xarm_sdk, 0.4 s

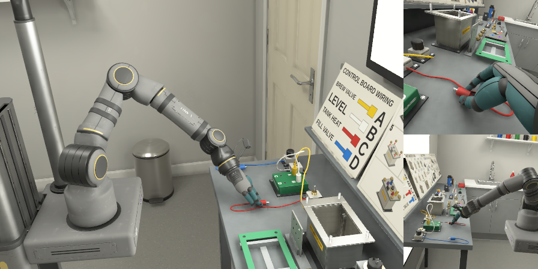R 525 16 13, 57 0 -82, 0 -100 0, 3, tips 13 29 104, 13 53 105, 5 37 62. Base. Camera 355 -951 718, 2 90 -45, 100 -5 -6
arm.set_servo_cartesian([525.0, 15.7, 12.6, 179.9, -34.8, -0.2])
arm.set_gripper_position(35)
arm.move_thumb(13.3, 28.9, 103.8)
arm.move_index(13.4, 52.8, 105.1)
arm.move_middle(5.3, 36.9, 61.5)
base.move(0.0, 0.0, 0.0)

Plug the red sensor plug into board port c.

arm.set_servo_cartesian([525.6, 18.0, 20.5, 179.7, -34.7, 0.3])
arm.set_gripper_position(0)
arm.move_thumb(13.3, 38.6, 101.0)
arm.move_index(14.3, 40.5, 101.2)
arm.move_middle(5.4, 36.9, 57.3)
base.move(-0.1, 0.0, 0.0)
